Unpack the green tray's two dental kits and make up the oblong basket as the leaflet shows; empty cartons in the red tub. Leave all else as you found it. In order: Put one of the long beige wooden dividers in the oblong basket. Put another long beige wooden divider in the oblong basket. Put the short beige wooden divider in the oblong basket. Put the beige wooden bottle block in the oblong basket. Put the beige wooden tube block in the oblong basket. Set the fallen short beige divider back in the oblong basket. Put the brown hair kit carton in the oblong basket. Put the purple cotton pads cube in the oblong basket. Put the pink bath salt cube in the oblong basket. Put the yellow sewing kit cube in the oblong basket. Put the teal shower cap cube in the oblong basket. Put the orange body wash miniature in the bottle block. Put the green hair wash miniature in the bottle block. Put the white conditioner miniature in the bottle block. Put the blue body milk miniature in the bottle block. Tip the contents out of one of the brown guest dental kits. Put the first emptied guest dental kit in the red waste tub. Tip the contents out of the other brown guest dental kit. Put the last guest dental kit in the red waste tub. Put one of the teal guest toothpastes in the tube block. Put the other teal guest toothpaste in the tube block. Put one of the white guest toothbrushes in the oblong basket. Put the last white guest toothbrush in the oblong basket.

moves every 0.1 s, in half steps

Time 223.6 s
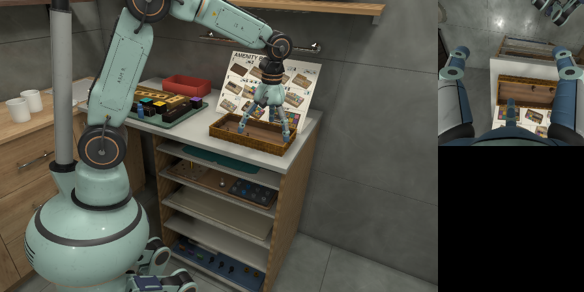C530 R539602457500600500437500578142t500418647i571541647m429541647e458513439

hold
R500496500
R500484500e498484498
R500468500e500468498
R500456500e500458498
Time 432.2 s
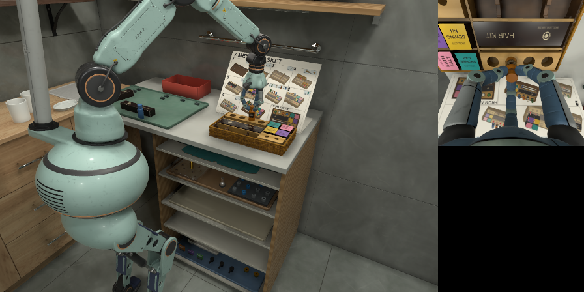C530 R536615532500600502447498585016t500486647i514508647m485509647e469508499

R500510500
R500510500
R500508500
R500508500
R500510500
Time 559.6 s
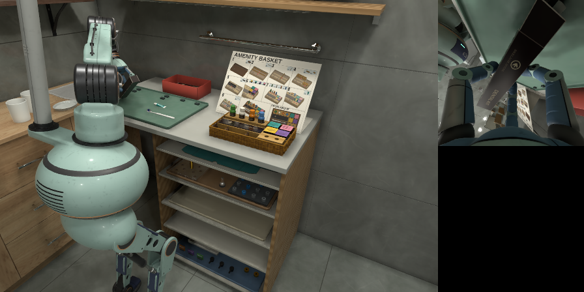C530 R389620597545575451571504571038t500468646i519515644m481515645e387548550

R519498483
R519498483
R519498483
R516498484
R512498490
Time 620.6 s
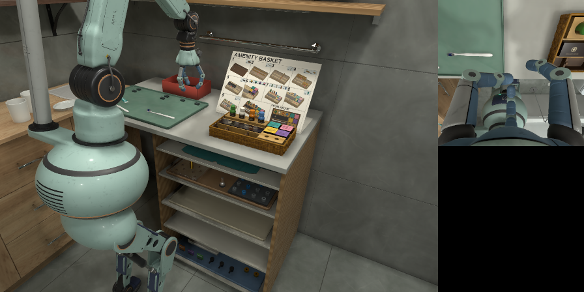C530 R468600551501600500550499413037t500495630i532519647m468519647e429485493

R477498517502522502500
hold
R500500500500500500500
hold
hold
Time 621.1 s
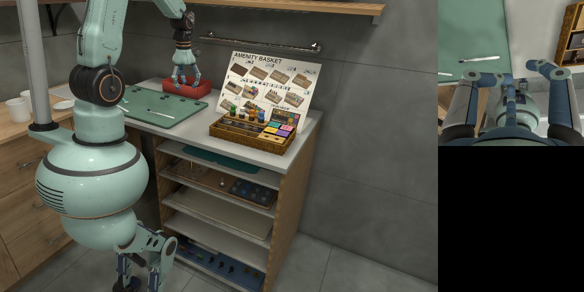C530 R465599553500600500542500409037t500495630i532519647m468519647e428485493

hold
B500499500
B500497500
B500495500
B499493500
B499492500
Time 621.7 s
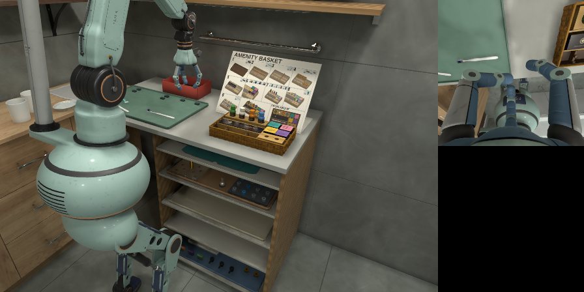C530 R466599552500600500542500409037t500495630i532519647m468519647e430485492

R500500500 B499490500
B500487500
B500485500
B499484500
B498483500
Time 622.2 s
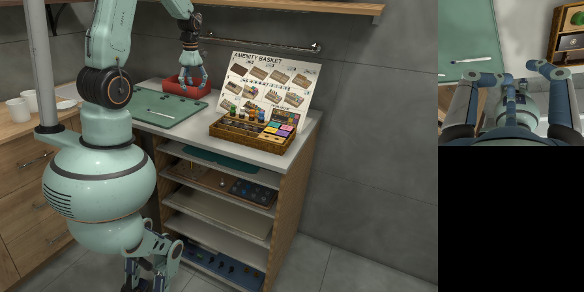C530 R473600548500600500542500409037t500495630i532519647m468519647e436485488

B498481500
B499478500
B499476500
B499476500
B498474500
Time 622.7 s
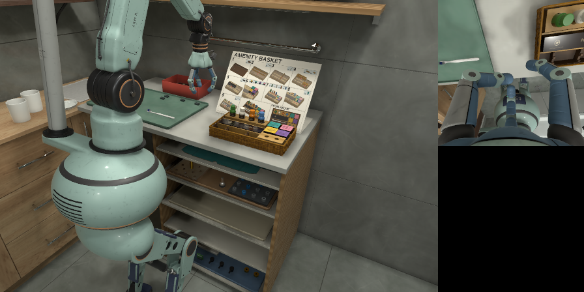C530 R483599542500600500542500409037t500495630i532519647m468519647e446485482

B498473500
B498471501
B498469501
B498469500
B498468500
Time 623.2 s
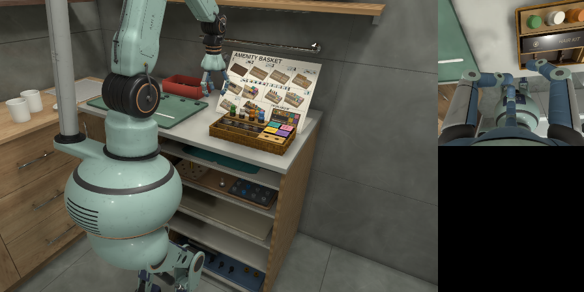C530 R496599533500600500542500409037t500495630i532519647m468519647e460485474

B498466500
B498465500
B498464500
B498464500
B498463500
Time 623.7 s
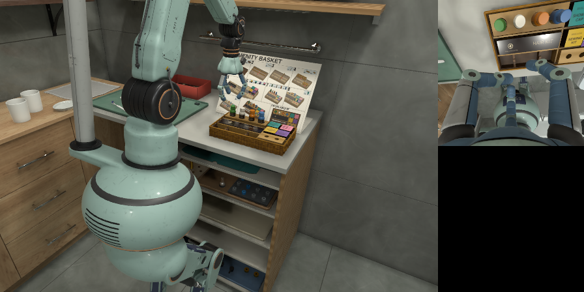C530 R513599523500600500542500409037t500495630i532519647m468519647e476485463

B498462500
B497461500
B497461500
B498461500
B498460501
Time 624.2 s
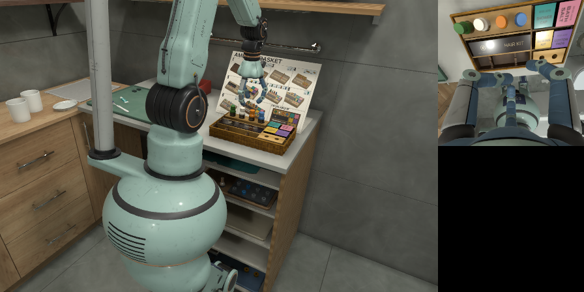C530 R529599513500600500542500409037t500495630i532519647m468519647e495485452

B498460501
B497460500
B497459500
B497459500
B498459500
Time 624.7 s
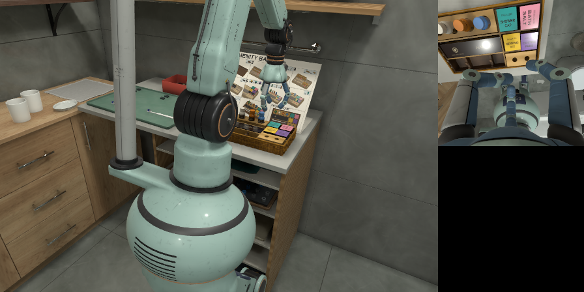C530 R550599500500600500542500409037t500495630i532519647m468519647e514485441

B498460500
B498460500
B497461500
B497461500
B498462500
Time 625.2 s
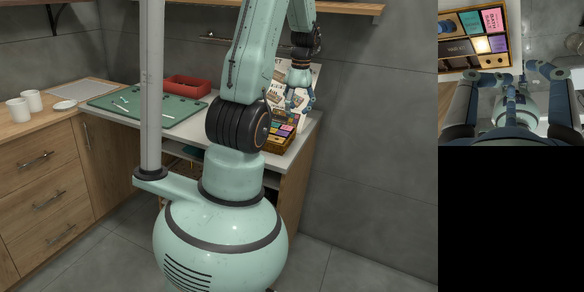C530 R569599489500600500542500409037t500495630i532519647m468519647e532485429

B498463500
B498463501
B498464501
B498465500
B497466500
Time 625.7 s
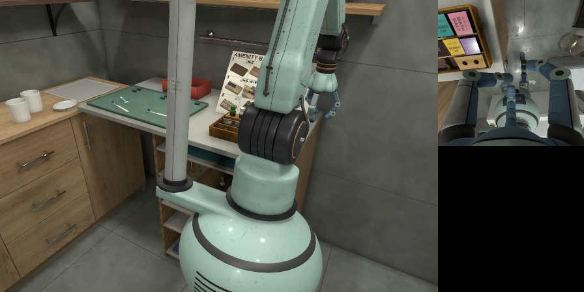C530 R586599479500600500542500409037t500495630i532519647m468519647e549485419

B498467500
B498468500
B498469500
B498471500
B498472500
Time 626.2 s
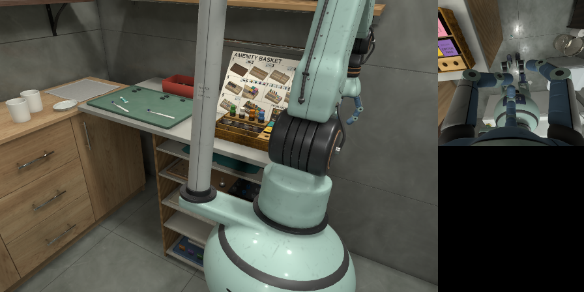C530 R600599470500600500542500409037t500495630i532519647m468519647e564485410

B498474500
B499475500
B499478500
B499479500
B499481500
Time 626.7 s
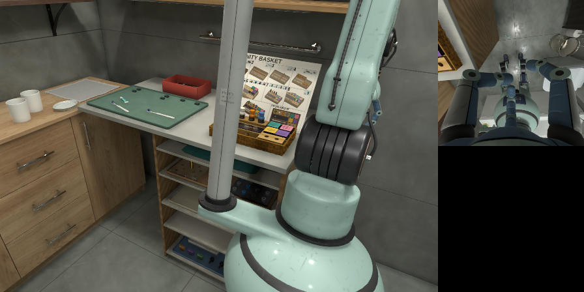C530 R612599463500600500542500409037t500495630i532519647m468519647e575485403

B499482500
B499484500
B499486500
B499487500
B499489500
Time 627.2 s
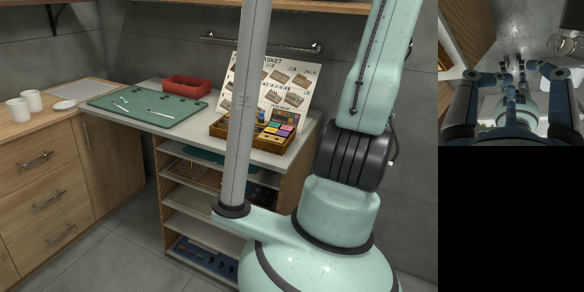C530 R619599458500600500542500409037t500495630i532519647m468519647e583485399

B499492501
B500494501
B500496500
B500497499
hold
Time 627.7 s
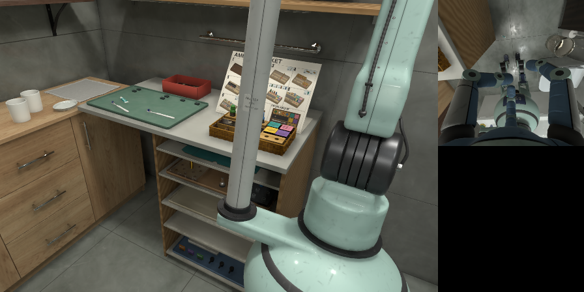C530 R622599457500600500542500409037t500495630i532519647m468519647e585485397

hold
hold
R500502500
R500508500e500508500
R500516498e500518500
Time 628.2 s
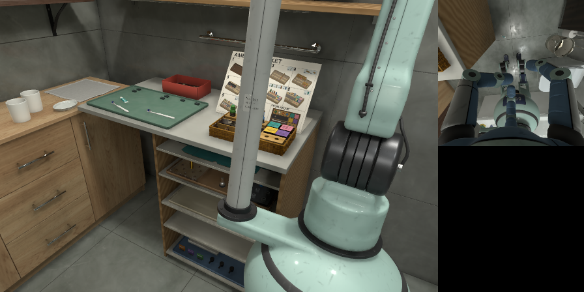C530 R622600457500600500542500409037t500495630i532519647m468519647e585486397

R498524498e498528498
R498532498e498536498
R500540500e500542500
R500546500e502544502
R500550500e501544504
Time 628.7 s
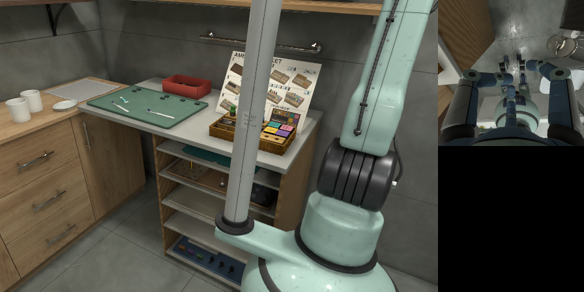C530 R621610456500600500542500409037t500495630i532519647m468519647e585496397

R500544500e502542502
R500538502e500540500
R500538500e500540500
R500540500e502540502
R502540500e502538502
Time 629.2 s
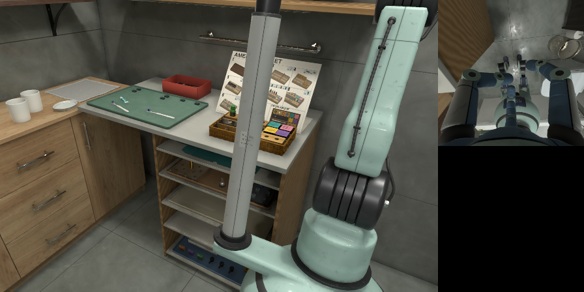C530 R621622456500600500542500409037t500495630i532519647m468519647e586507397

R502538502e500538502
R500538502e500540502
R500542500e502540502
R500542500e502540502
R500540500e500540502
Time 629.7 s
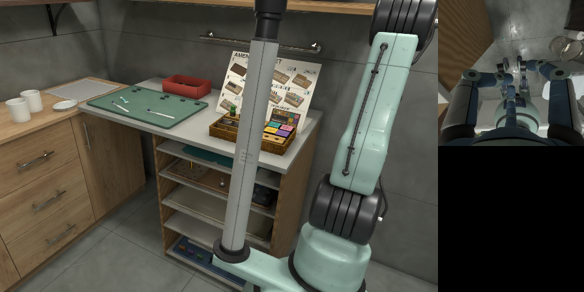C530 R622633457500600500542500409037t500495630i532519647m468519647e586518398

R500538500e500540500
R500540500e500540502
R500540502e500542502
R500540502e500542502
R500540500e500542502
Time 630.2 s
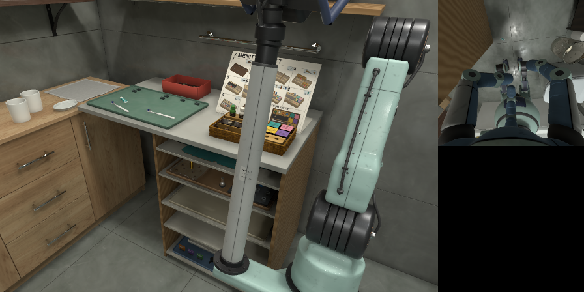C530 R622644457500600500542500409037t500495630i532519647m468519647e586529398

R502538500e500540500
R502540500e500542502
R500540500e500540500
R498536500e498538500
R498536500e500536500
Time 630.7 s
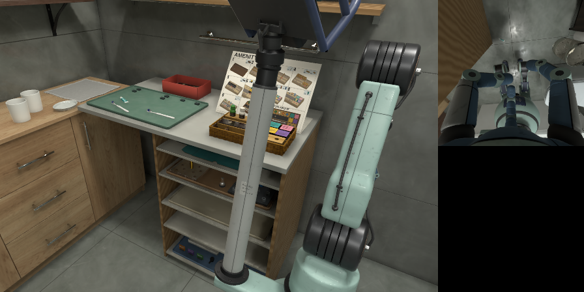C530 R622654457500600500542500409037t500495630i532519647m468519647e585540398

R500536500e500536500
R500532500e498534500
R500526498e498530498
R500520498e500520500
R498512498
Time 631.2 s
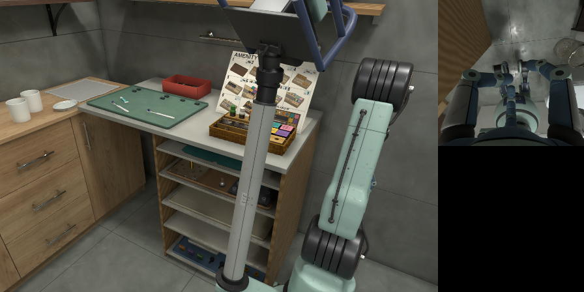C530 R622663457500600500542500409037t500495630i532519647m468519647e585548398

hold
R500502500
hold
hold
R500504500t500497501i503501499m497501499
R498526502502500500500t500478503i495497486m504497486
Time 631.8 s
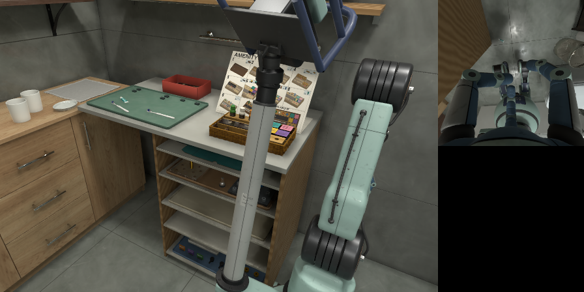C530 R622664456500600500542500409038t500495631i533519647m467519646e585548398

R497552504504500503500t500477502m505497486
R495580505506498503500i494496489m506497489
R493602505510498503500i493496496m508496496
R493612505511498506500t500499500i495497499m505497499
R493614505509498505500t500502500i495497500m504497500
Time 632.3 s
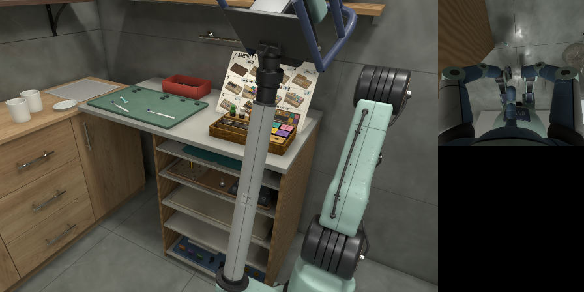C530 R620687458496600506543507410037t500472633i523513633m477513632e593555411

R493616505510498503500t500500501i499500500m500499500
R493616507512498504500t500501498i494497498m506496498
R493604505512500504500t500504499i498499500m502499500
R493596503510500503500t500502499i498498499m502499499
R495588503508498501500t500503501i501500501m499501501
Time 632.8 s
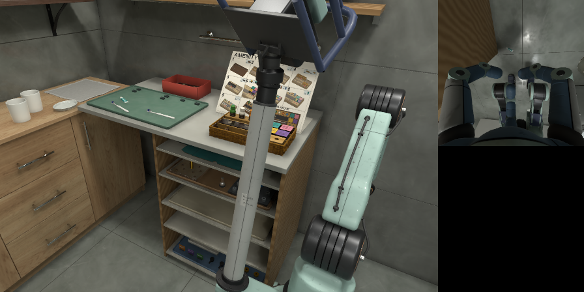C530 R618714460492599513544515411029t500475632i519511632m481511632e606572428

R497588506508498501500t500501500i499499500m502499500
R497586506508498503500t500502500i501501501m500500501
R497594508510498503500t500501500
R495608509512498504500
R493614507512498504500m499501500
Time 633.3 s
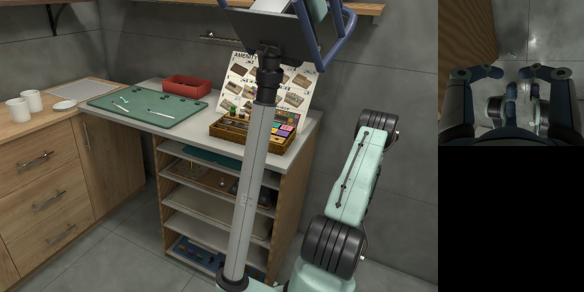C530 R616743461488597521545524414028t500478632i519511633m481511632e616596441

R493612505510500503500
R489612504510500503500
R485604504510498501500
R480600499508498501500
R478598499506500501500
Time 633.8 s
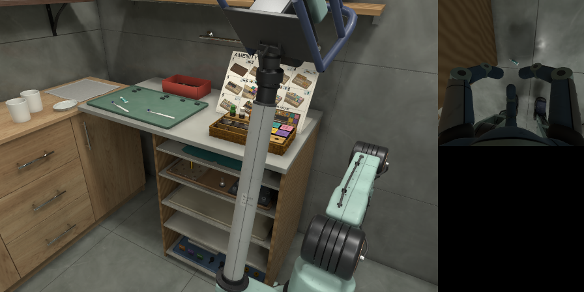C530 R612773462485595527545531416029t500478633i520511633m480511632e621626448

R476594496506500501500
R473590494
R471584494502500500500
R469580493502500500500
R467578491
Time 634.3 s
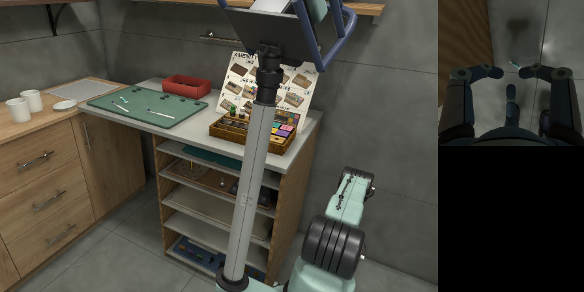C530 R604797460484594529545534417029t500478633i520511633m480511632e618651449

R467576489
R467572489
R467572489
R467572491
R467572489
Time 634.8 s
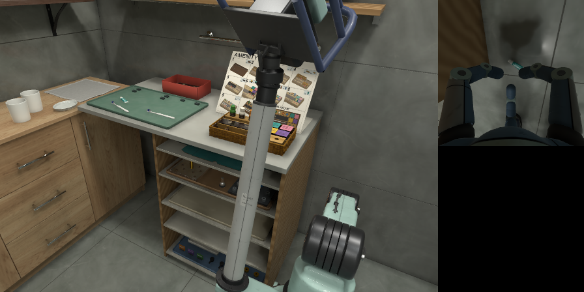C530 R596816458484594529545534417029t500478633i520511633m480511632e610672447

R471562490
R477550493
R486528496
hold
R500502500
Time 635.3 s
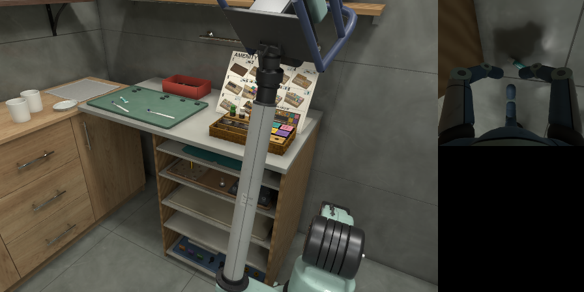C530 R590829456484594530545534417029t500478633i520511633m480511632e605683443

R500500500
hold
hold
hold
R501500504 B499500500
R505500509 B495500500
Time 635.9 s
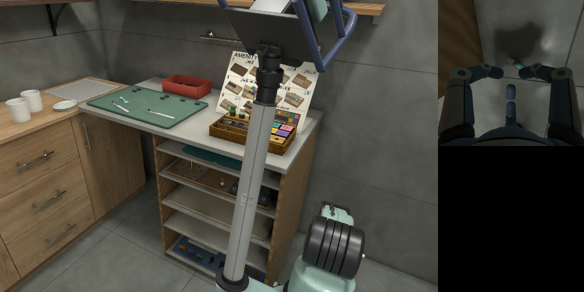C530 R590829456484594530545534417029t500478633i520511633m480511632e604683443

R508500513 B492500500
R508500515 B491500500
R506500513 B492500500
R503500508 B495500500
hold
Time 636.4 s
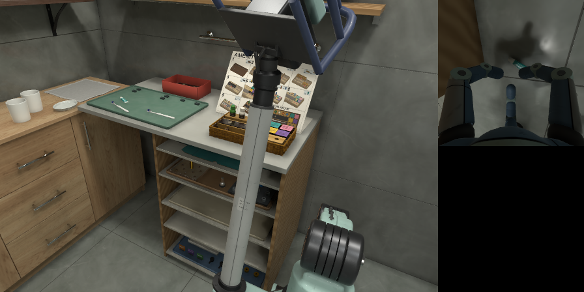C530 R590828456484594530545534417029t500478633i520511633m480511632e603683440

hold
hold
hold
R499518496502500502500
R497536493506500503500
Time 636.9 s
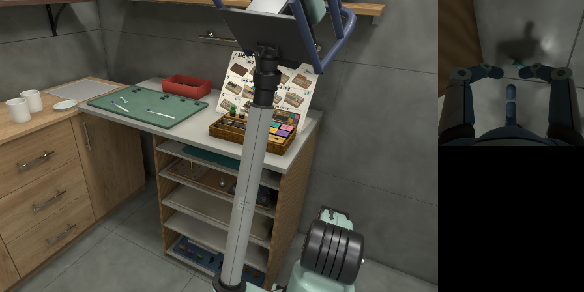C530 R590831456483594531545535418029t500478633i520511633m480511632e603684439

R497544492508500503500
R499546492508500503500
R499544494506500503500
R499540496504502503500
R499536496
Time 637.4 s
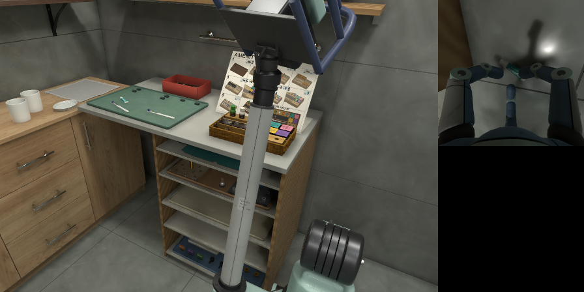C530 R589842454481592535544540419029t500478633i520511633m480511632e600698429

R500528498502500500500
R502516500
hold
hold
hold
hold
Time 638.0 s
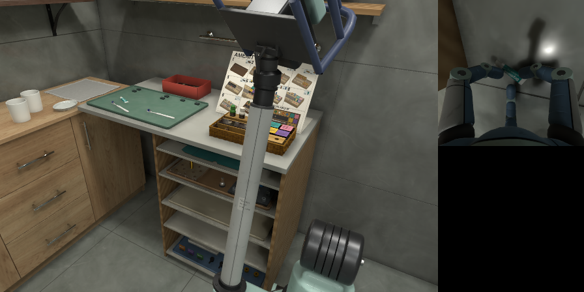C530 R589846454480591536543541420029t500478633i520511633m480511632e599702425

R500500502508500503500
R502500502513500506500
hold
R500500498
hold
hold
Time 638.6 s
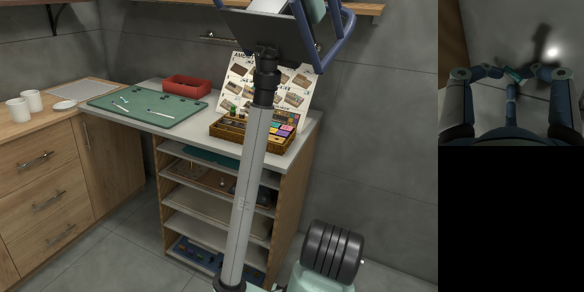C530 R589846454478589541542547422029t500478633i520511633m480511632e600704423

hold
R500504500
R500506500
R500506500
R500506500
R500506500
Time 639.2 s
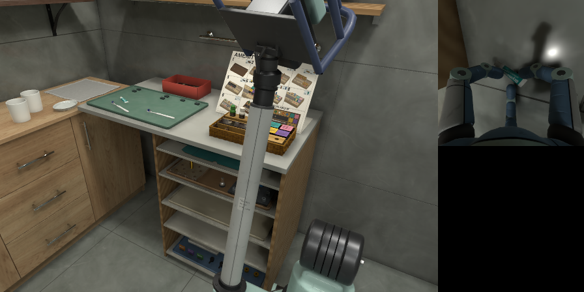C530 R589847454478589541542546422029t500478633i520511633m480511632e599705421

R500500500
hold
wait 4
Rt500501500i499499500m501500500
Rt500505500i496497500m504498500
hold
